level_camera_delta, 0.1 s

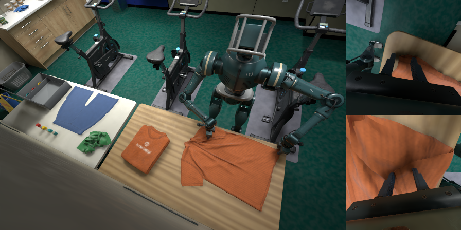R 135 1262 562, 0 100 1, 15 -1 99, 45. L 636 1260 403, 1 100 -1, -31 0 -95, 38. Base. Camera 2079, -11 85 52, 99 13 0

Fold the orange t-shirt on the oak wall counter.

R500498500500500500495 B500500500
